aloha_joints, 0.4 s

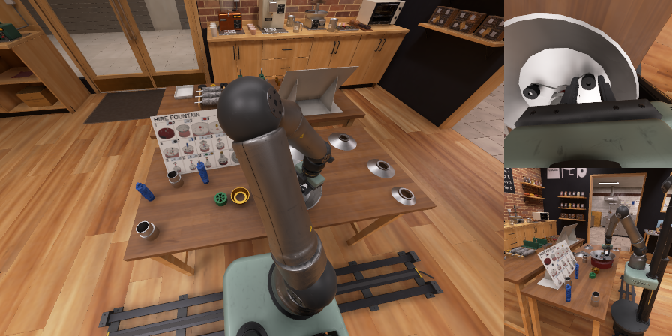R joints -37 34 -71 135 49 44 -3, 357 -140 98, 0 -1 -100, -92 -40 1, 37. Torso joints 443. Base. Camera 8 138 710, 63 -10 -77, -16 -99 0
[-0.642, 0.589, -1.234, 2.359, 0.847, 0.759, -0.055, 0.33, 0.443, 0.000, 0.000, 0.000]

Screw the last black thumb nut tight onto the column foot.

[-0.497, 0.433, -1.026, 2.361, 0.624, 0.640, -0.787, 0.33, 0.443, 0.000, 0.000, 0.000]
